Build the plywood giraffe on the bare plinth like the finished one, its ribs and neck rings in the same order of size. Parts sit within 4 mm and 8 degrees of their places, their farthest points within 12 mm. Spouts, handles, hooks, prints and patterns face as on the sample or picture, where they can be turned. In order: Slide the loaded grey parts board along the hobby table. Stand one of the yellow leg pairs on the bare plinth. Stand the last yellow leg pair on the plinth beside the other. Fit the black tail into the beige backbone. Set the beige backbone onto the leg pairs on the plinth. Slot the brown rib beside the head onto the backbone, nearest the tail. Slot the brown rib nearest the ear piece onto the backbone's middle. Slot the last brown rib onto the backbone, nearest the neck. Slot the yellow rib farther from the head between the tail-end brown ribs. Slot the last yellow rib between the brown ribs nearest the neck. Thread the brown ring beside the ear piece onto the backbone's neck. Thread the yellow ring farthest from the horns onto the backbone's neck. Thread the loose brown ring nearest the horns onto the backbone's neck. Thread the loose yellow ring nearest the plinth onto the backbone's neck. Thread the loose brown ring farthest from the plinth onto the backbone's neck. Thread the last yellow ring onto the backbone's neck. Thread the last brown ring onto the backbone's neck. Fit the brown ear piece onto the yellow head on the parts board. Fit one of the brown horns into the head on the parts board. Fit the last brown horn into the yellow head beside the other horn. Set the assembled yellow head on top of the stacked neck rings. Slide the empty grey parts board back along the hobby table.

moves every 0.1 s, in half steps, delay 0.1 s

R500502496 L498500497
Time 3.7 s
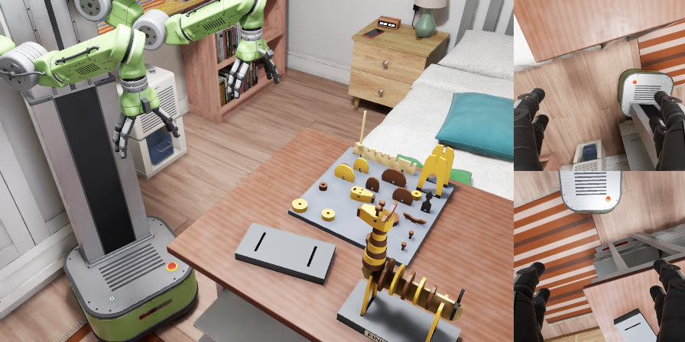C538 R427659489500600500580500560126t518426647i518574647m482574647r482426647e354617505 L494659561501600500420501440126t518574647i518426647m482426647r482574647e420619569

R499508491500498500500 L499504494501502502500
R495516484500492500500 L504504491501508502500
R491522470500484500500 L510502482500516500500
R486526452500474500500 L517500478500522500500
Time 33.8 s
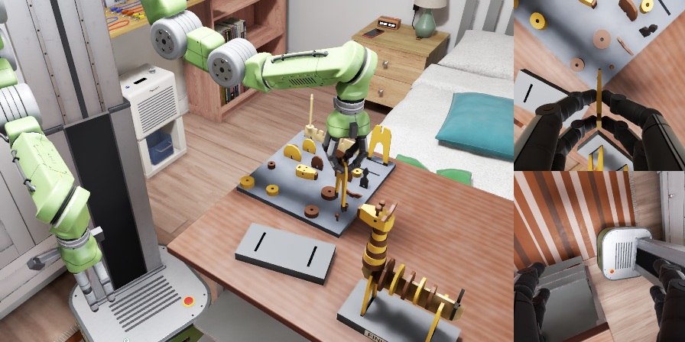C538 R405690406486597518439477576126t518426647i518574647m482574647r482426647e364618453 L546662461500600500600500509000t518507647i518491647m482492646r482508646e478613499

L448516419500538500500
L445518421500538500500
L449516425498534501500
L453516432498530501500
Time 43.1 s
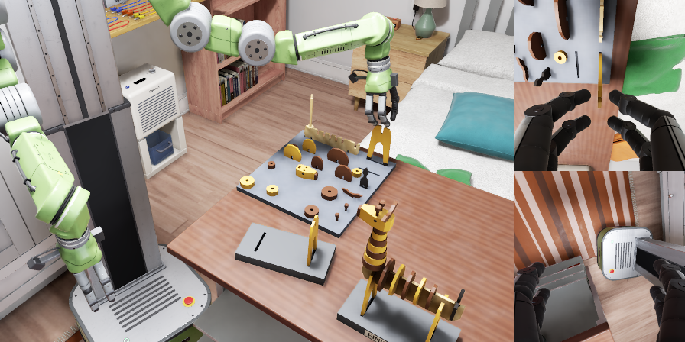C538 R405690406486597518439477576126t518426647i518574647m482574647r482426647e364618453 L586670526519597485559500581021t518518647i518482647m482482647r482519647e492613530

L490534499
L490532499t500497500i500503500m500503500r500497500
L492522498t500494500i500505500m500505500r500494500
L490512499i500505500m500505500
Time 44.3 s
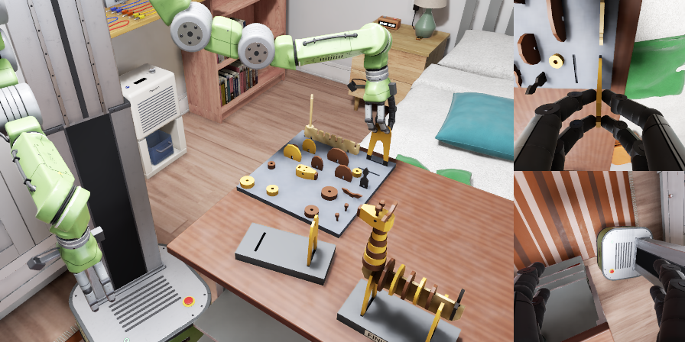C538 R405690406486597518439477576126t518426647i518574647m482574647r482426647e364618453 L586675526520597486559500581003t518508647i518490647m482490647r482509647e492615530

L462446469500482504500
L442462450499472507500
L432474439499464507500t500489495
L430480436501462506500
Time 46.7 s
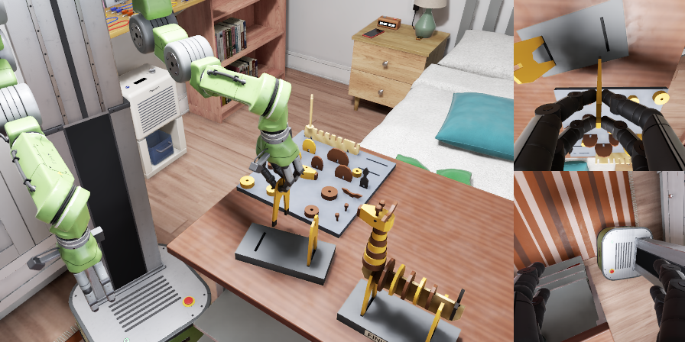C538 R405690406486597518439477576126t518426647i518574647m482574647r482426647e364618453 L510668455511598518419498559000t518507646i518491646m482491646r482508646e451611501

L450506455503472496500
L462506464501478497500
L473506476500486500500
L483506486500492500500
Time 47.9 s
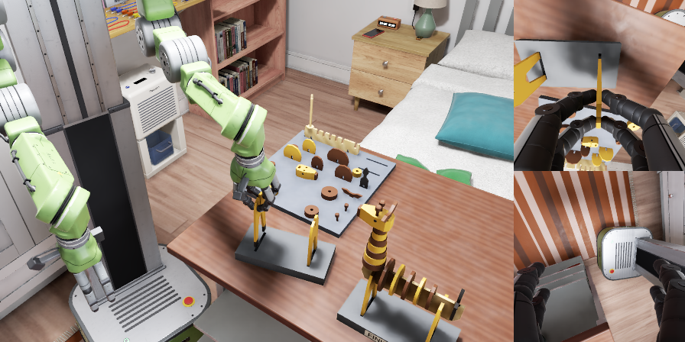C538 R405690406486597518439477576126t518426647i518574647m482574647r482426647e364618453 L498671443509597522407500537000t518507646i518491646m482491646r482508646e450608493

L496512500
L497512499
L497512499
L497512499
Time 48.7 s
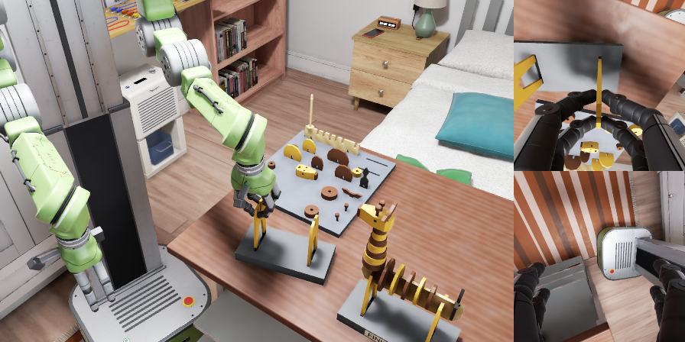C538 R405690406486597518439477576126t518426647i518574647m482574647r482426647e364618453 L498676443509597522407500537000t518507646i518491646m482491646r482508646e450610493

L497510499
hold
hold
hold
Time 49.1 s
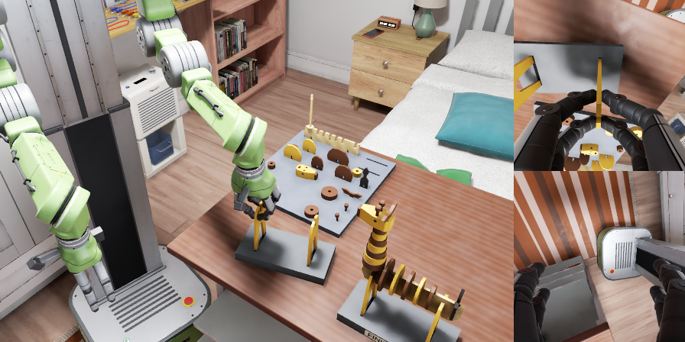C538 R405690406486597518439477576126t518426647i518574647m482574647r482426647e364618453 L498678443509597522407500537000t518507646i518491646m482491646r482508646e450611493

Lt500493497i500511496m500510496r500491496
Lt500499499i500502499m500502499r500498499
Lt500501500i500499500m500499500r500501500
L497498499t500501500i500499500m500499500r500501500
Lt500502500i500498500m500498500r500502500
L497498499t500502500i500498500m500498500r500502500
L496488497t500505500i500496500m500495500r500504500
L496472497m500497500r500504500
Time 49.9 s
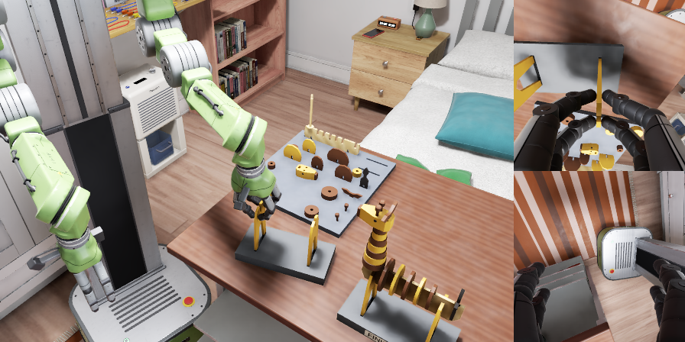C538 R405690406486597518439477576126t518426647i518574647m482574647r482426647e364618453 L498677443509597522407500537006t518510647i518488647m482489647r482511647e450611493

L497454499
L499446503t500502500m500499500r500503500
L515456515500502500500t500507500i500493500m500493500r500507500
L536476528500504500500r500507500
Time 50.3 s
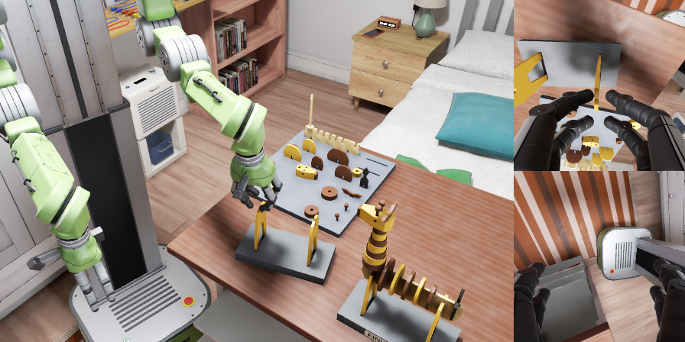C538 R405690406486597518439477576126t518426647i518574647m482574647r482426647e364618453 L498670443509597522407500537014t518515647i518485647m482486647r482514647e450607493

L560498547498506501500
L577512560498506501500
L584518565498508501500
L587520566500508500500
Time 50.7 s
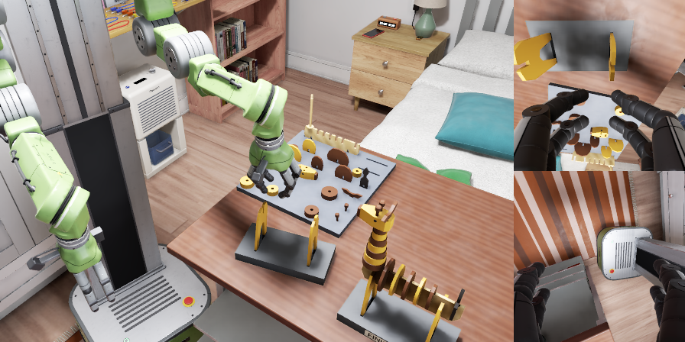C538 R405690406486597518439477576126t518426647i518574647m482574647r482426647e364618453 L510667453509597520409500540027t518521647i518479647m482479647r482521647e454607498

L584522565500508500500
L584522565497510499500
L584520565497510499500
L585520567497508499500
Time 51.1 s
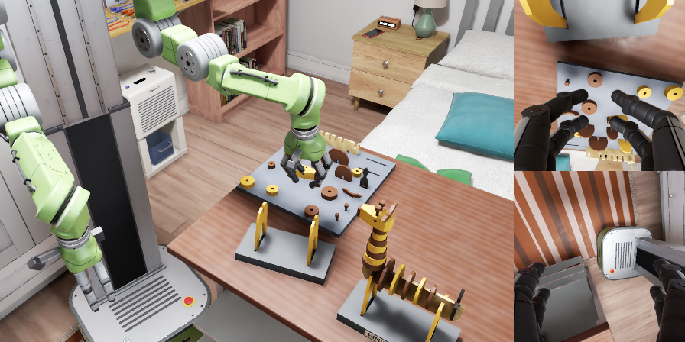C538 R405690406486597518439477576126t518426647i518574647m482574647r482426647e364618453 L529672467509598519411499546027t518521647i518478647m482479647r482521647e461611502

L584522568497508499500
L584522568499510498500
L584520565499510498500
L583520566497508499500
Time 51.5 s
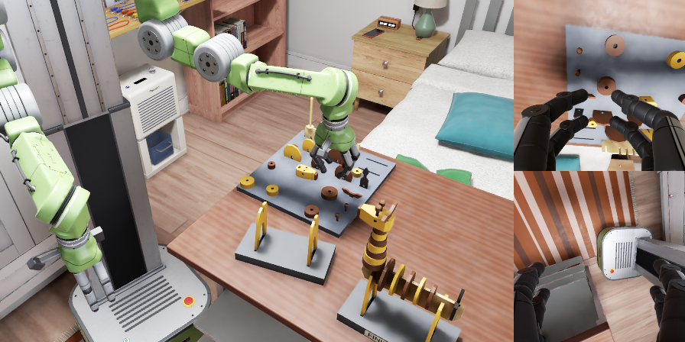C538 R405690406486597518439477576126t518426647i518574647m482574647r482426647e364618453 L548676481509598517415499552027t518521647i518478647m482479647r482521647e471612506

L576518563497508499500
L569516558499508498500
L554514548499506498500
L540512535499504498500
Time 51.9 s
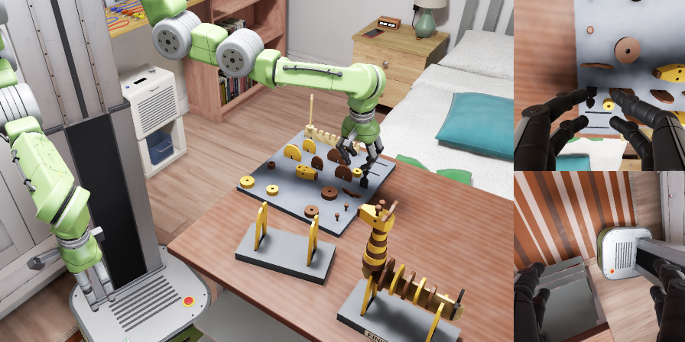C538 R405690406486597518439477576126t518426647i518574647m482574647r482426647e364618453 L566681495509598515418499557027t518521647i518478647m482479647r482521647e484610509

L522510522499504498500
Re509496504 L507508512e542498513
L495506503
hold
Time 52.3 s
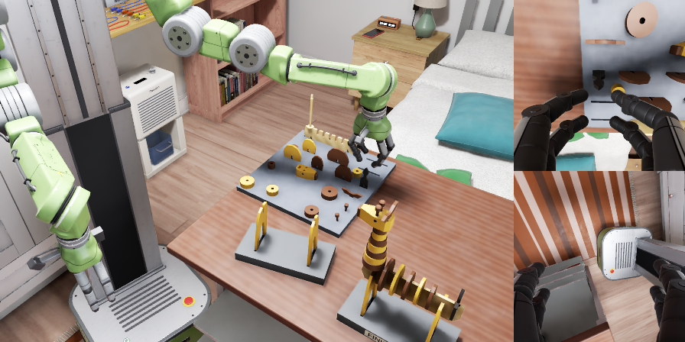C538 R405690406486597518439477576126t518426647i518574647m482574647r482426647e364618453 L574684500509599514419499559027t518521647i518478647m482479647r482521647e490609511

hold
hold
L491520500
L491540500
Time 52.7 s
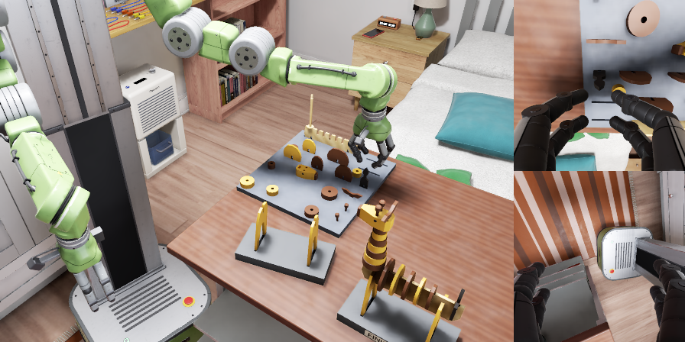C538 R405690406486597518439477576126t518426647i518574647m482574647r482426647e364618453 L574684500510599514419500559027t518521647i518478647m482479647r482521647e489610511

L489548501
L489540501t500497500i500504500m500503500r500497500
L487530501t500494500i500506500m500505500r500495500
L487514501i500506500m500505500r500495500
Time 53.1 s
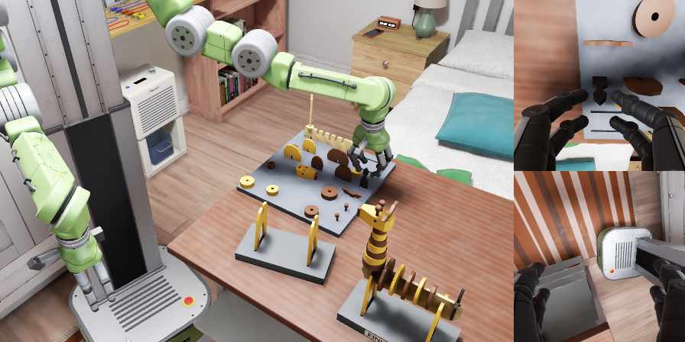C538 R405690406486597518439477576126t518426647i518574647m482574647r482426647e364618453 L574693500509599514419499559026t518521647i518479647m482479647r482521647e491612510

L487504501t500494500i500506500m500505500r500495500
Lt500494500i500506500m500505500r500495500
Lt500495500i500506500m500505500r500495500
Lt500494500i500506500m500505500r500495500
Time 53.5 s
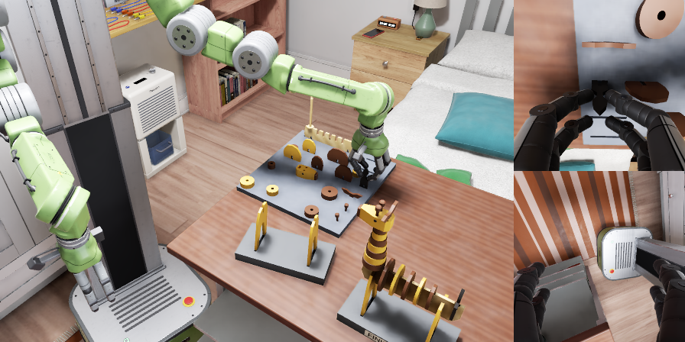C538 R405690406486597518439477576126t518426647i518574647m482574647r482426647e364618453 L574696500510599514419500559013t518514647i518485647m482484647r482516647e491613510

Lt500494500i500506500m500505500r500495500
Lt500500499i500502499m500505500r500495500
L488484502m500505500r500495500
L488468502t500497499i500505498m500501500r500499500
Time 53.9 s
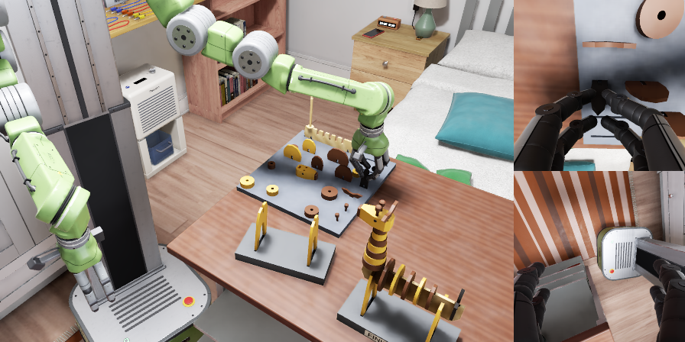C538 R405690406486597518439477576126t518426647i518574647m482574647r482426647e364618453 L574696500510599514419500559005t518510648i518489648m482491647r482509647e491613510

L485446506500494500500t500488496i500515494m500510495r500490495
L477434513498488501500t500481492i500525488m500520488r500480488
L467438523497478499500t500477487i500532481m500526483r500473483
L458454532496468500500t500478488r500475484
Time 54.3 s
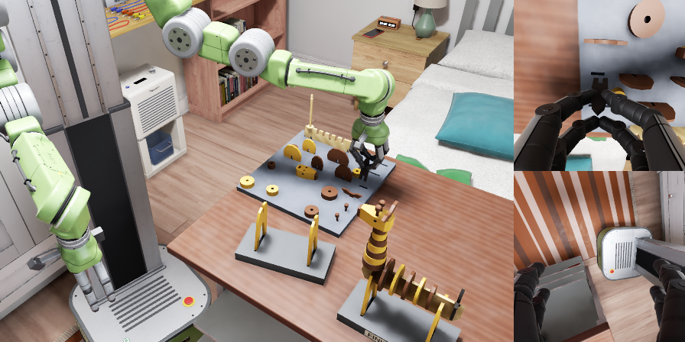C538 R405690406486597518439477576126t518426647i518574647m482574647r482426647e364618453 L572686501509599514417500556002t518508647i518490647m482494645r482506645e488611512

L457472538497462502500m500524485r500475485
L460484539497460502500t500479489
L463492537497460502500
L468496536499460503500
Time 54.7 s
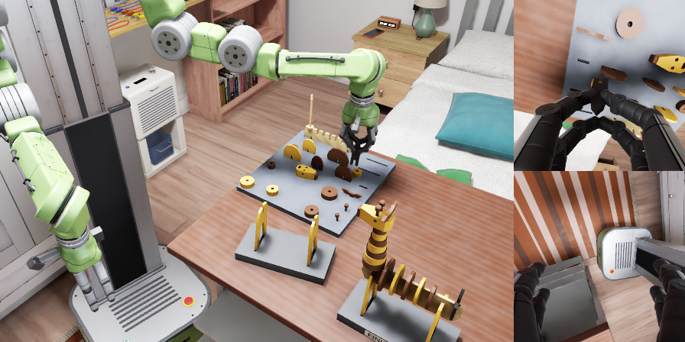C538 R405690406486597518439477576126t518426647i518574647m482574647r482426647e364618453 L565679509506599513406502533001t518507646i518490647m482495645r482505645e482611516

L469500535499460503500
L474500535498460501500
L478498535498462501500
L481498536499462503500
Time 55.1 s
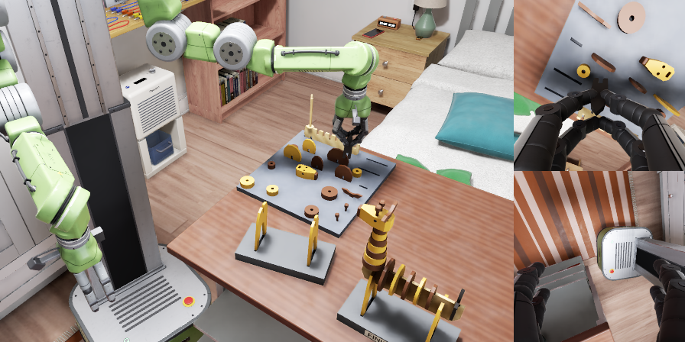C538 R405690406486597518439477576126t518426647i518574647m482574647r482426647e364618453 L560678516501599512400501504001t518507646i518490647m482495645r482505645e479611520

L486498533501460502500
L491500533501460502500
L497498531501462502500
L499500531501462502500
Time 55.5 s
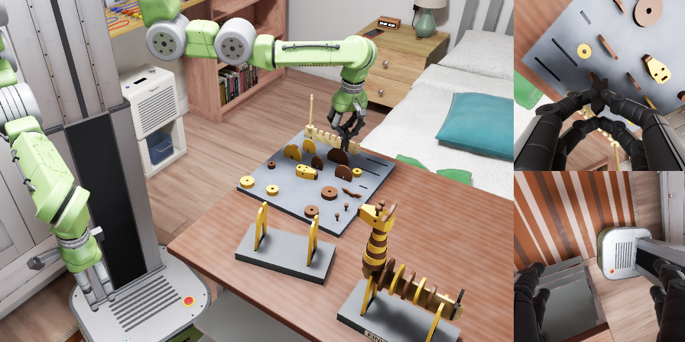C538 R405690406486597518439477576126t518426647i518574647m482574647r482426647e364618453 L559678524497599512403500475001t518507646i518490647m482495645r482505645e479609523

L500500530503460501500
L503502530503460501500
L508504527503462501500
L511504528503462501500
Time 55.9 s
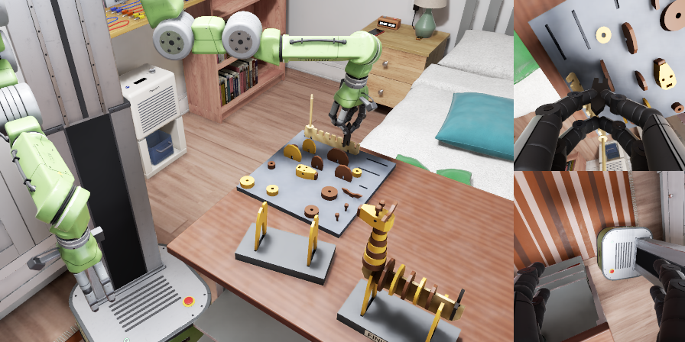C538 R405690406486597518439477576126t518426647i518574647m482574647r482426647e364618453 L560678531492599511415499448001t518507646i518490647m482495645r482505645e484605525

L513504527503464501500
L516498525502466499500
L517492518503472498500
L518482513504480495500
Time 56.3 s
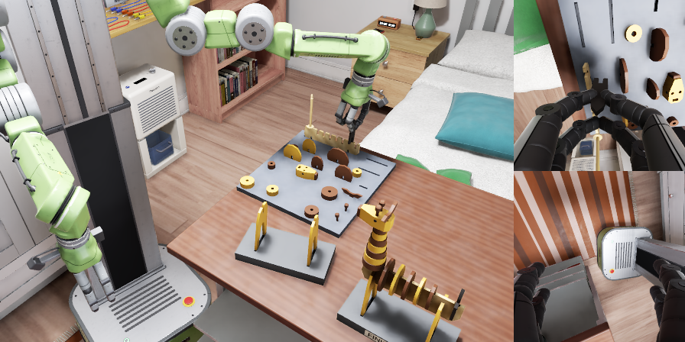C538 R405690406486597518439477576126t518426647i518574647m482574647r482426647e364618453 L565680537486599510432498427001t518507646i518490647m482495645r482505645e492601528

L517474509502486492500
L516466505501492490500
L514462501500496488500
hold
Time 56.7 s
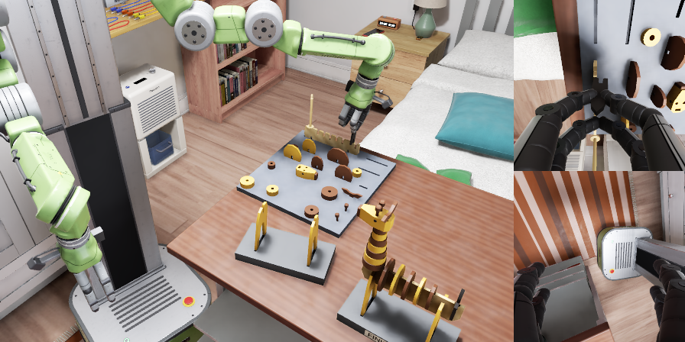C538 R405690406486597518439477576126t518426647i518574647m482574647r482426647e364618453 L566683539483598511441498420001t518507646i518490647m482495645r482505645e497599529

hold
hold
hold
L536436498500500484500
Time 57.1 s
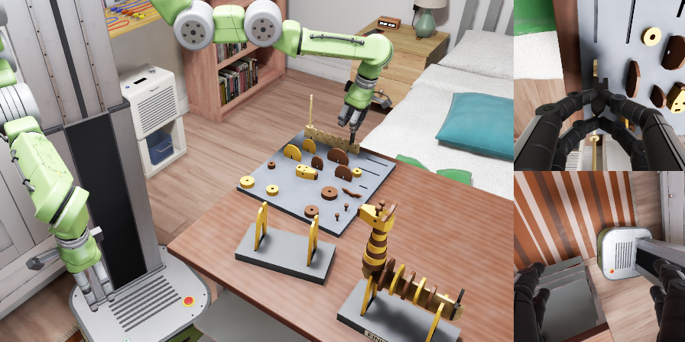C538 R405690406486597518439477576126t518426647i518574647m482574647r482426647e364618453 L566683539483598511441498419001t518508647i518490647m482495645r482505645e497600529

L535440497504500482500
L529452495508500482500
L517470493509502483500e529502502
L518470495507502484500
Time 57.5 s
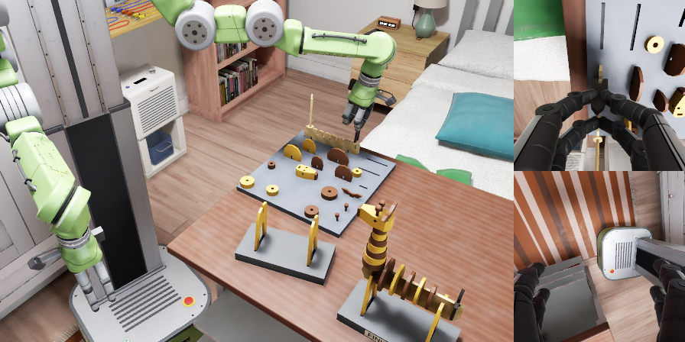C538 R405690406486597518439477576126t518426647i518574647m482574647r482426647e364618453 L569682539486598513441503419001t518508647i518490647m482495645r482505645e497599528

L511472496507500487500
L508470498504500491500
L506474499
L506476499
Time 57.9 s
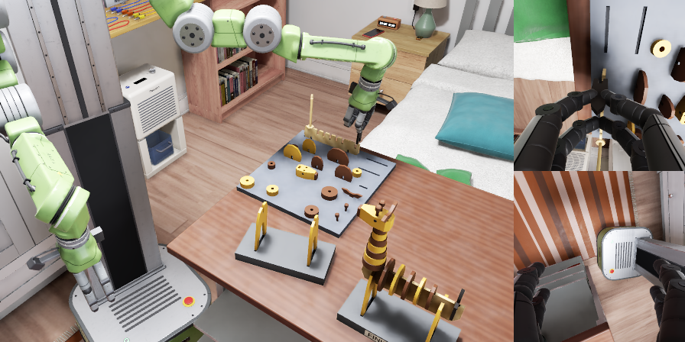C538 R405690406486597518439477576126t518426647i518574647m482574647r482426647e364618453 L570683538490598518441508420001t518508647i518490647m482495645r482505645e496602527

L506478499
L506482499
R498502501 L506468499
Lt500482490i500533482m500523486r500477486
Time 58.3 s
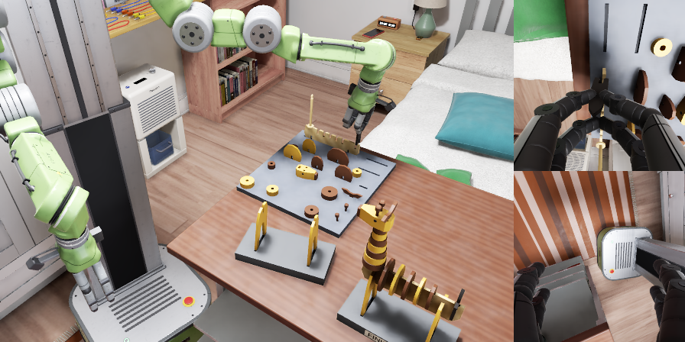C538 R404690406486597518439477576126t518426647i518574647m482574647r482426647e364618453 L569684538489598518441508420002t518506645i518488648m482495645r482505645e496603527

Lt500484491i500532483m500522487r500478487
Lt500482490i500532482m500523486r500477486
Lt500481490i500533482m500524486r500476486
hold
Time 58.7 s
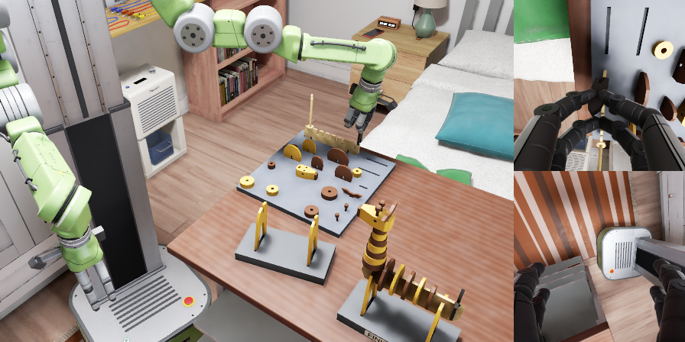C538 R405690407485597518439477576126t518426647i518574647m482574647r482426647e364618453 L571684538490598518441508420001t518505646i518488648m482495645r482505645e496602527

hold
L511462499e535484513
L514458497e532486512
L512456498501500493500e535486513
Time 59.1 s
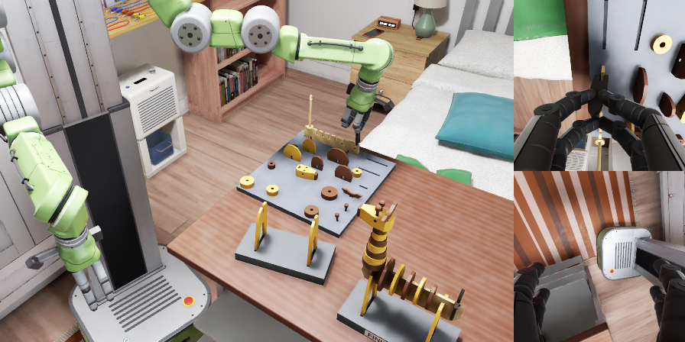C538 R404690407486597518439477576126t518426647i518574647m482574647r482426647e364619453 L568683539489598518441508420001t518505646i518489648m482495645r482505645e495603527

L498466497501500497500
hold
hold
L507464501
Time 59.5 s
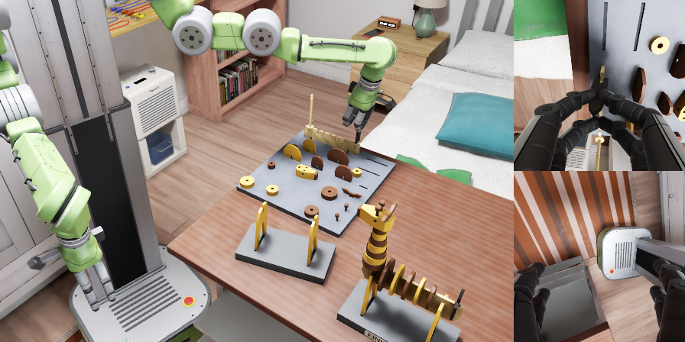C538 R405689407486597518439477576126t518426647i518574647m482574647r482426647e364619453 L569682538488597519441508420001t518506646i518489648m482495645r482505645e495604526

hold
L508472498
L498484497502502492500
L490494499507504492500
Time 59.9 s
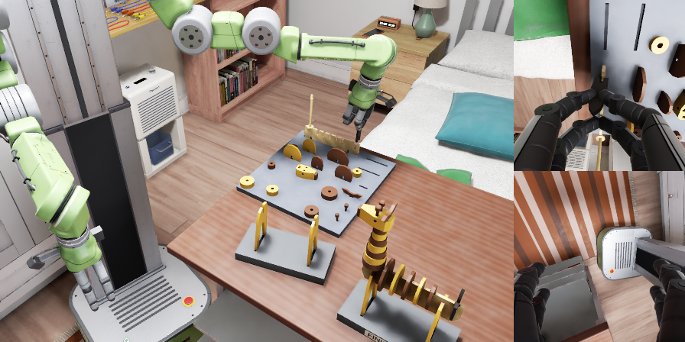C538 R405689407486597518439477576126t518426647i518574647m482574647r482426647e364619453 L569681538488598519441508420001t518506646i518489648m482495645r482505645e495604526

L490496499505504493500
L495494498
L499492498
L499492498
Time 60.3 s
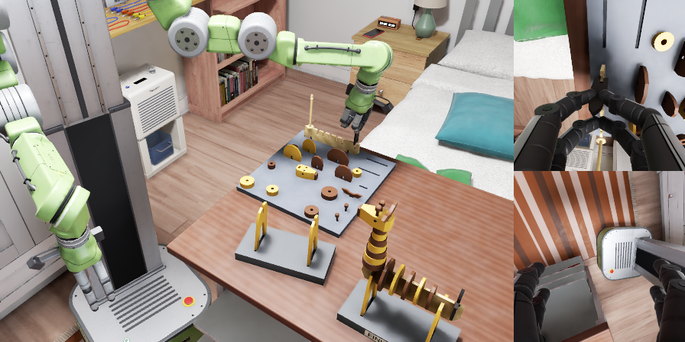C538 R405690407486597518439477576126t518426647i518574647m482574647r482426647e364619453 L568683538490597522439512422001t518506646i518489648m482495645r482505645e493607526

hold
L496492497
R496502497 L496496497
L497494499
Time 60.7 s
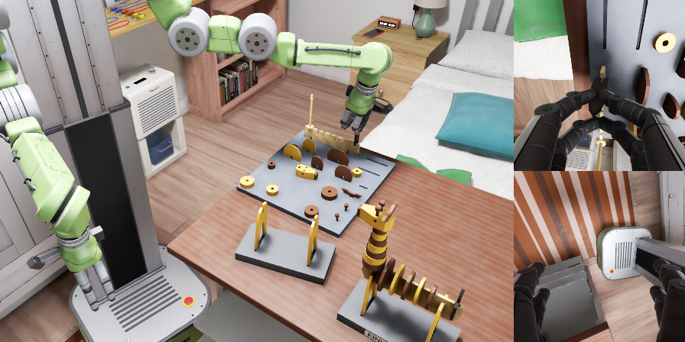C538 R405689407486597518439477576126t518426647i518574647m482574647r482426647e364619453 L568685538491597522439512422001t518506646i518489648m482495645r482505645e493607526

L499494498
L500496500
L500496500
L499496498
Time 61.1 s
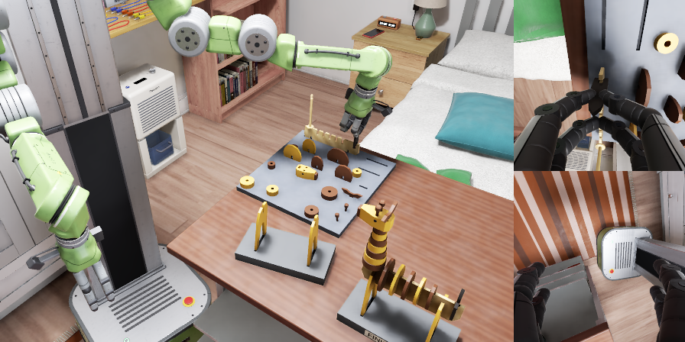C538 R405689407486597518439477576126t518426647i518574647m482574647r482426647e364619453 L568687538491597522439512422001t518506646i518489648m482495645r482505645e493608526

L499494498t500480489
L499494498
R496502500 L499480498
hold
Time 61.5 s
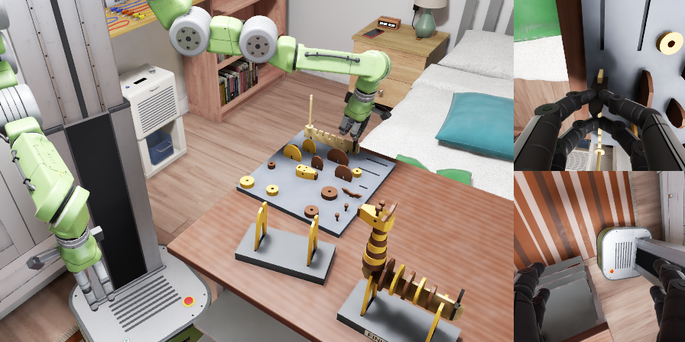C538 R405689407486597518439477576126t518426647i518574647m482574647r482426647e364619453 L567690538490597522439511422001t518506646i518489648m482495645r482505645e494609526

hold
hold
hold
hold
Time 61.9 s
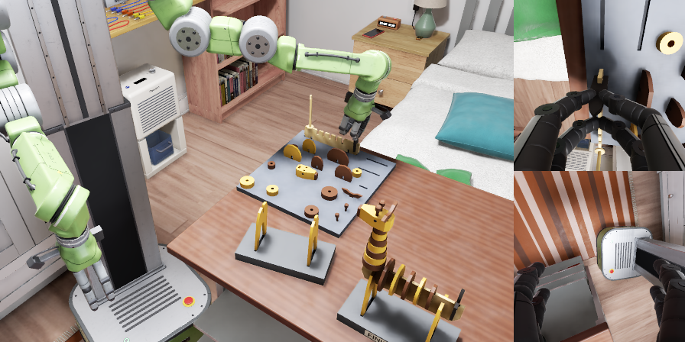C538 R405689407486597518439477576126t518426647i518574647m482574647r482426647e364619453 L567689538490597522439511422001t518506646i518489648m482495645r482505645e493609526

L502478499
L499484498e535490513
Re507498505 L499490498e535498513
L497494499
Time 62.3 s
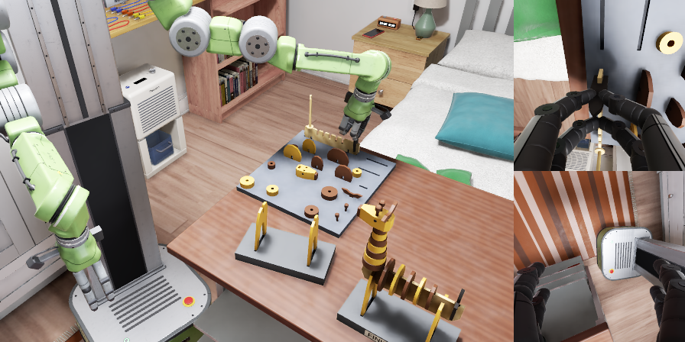C538 R405689407486597518439477576126t518426647i518574647m482574647r482426647e363619453 L567690538490597522439512422001t518506646i518489648m482495645r482505645e493609526

L497494499
L496498497
L495500498499500498500
L495500498
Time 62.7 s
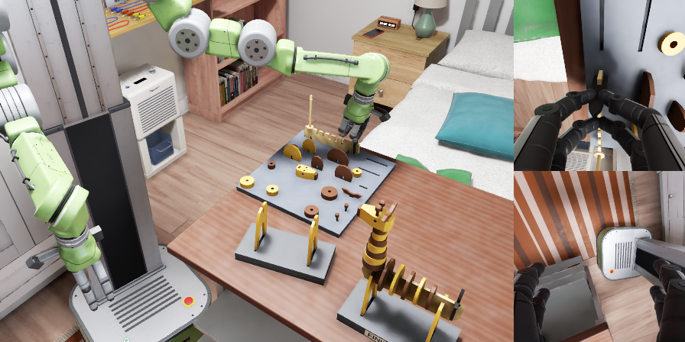C538 R404689407486597518439477576126t518426647i518574647m482574647r482426647e364619453 L567692538491597522439512422001t518506646i518489648m482495645r482505645e493611526

L493498499
R496502500 L497484499500500496500
hold
R500500500
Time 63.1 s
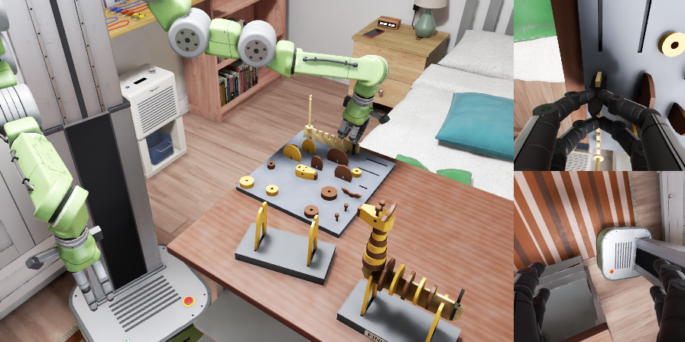C538 R404689407486597518439477576126t518426647i518574647m482574647r482426647e363619454 L567693538491597522439512422002t519505646i518487647m482495645r482505645e493612526

hold
hold
hold
L502484499499500498500t500485492i500529486m500520489r500480489e542482513
Re507498505 L500486500t500494497i500512496m500508496r500492496e539488513
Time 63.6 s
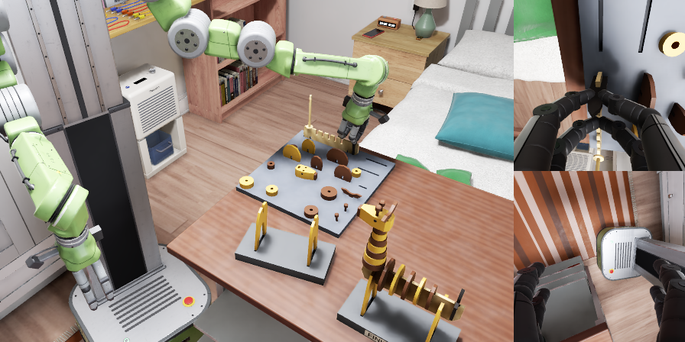C538 R404689407486597518439477576126t518426647i518574647m482574647r482426647e363619454 L567693538491597522439512422001t519505646i518488647m482495645r482505645e493612526

Lt500501500i500499500m500499500r500501500
Lr500501500
L500486500t500502500i500499500m500499500r500501500
L500482500t500503500m500498499r500502499
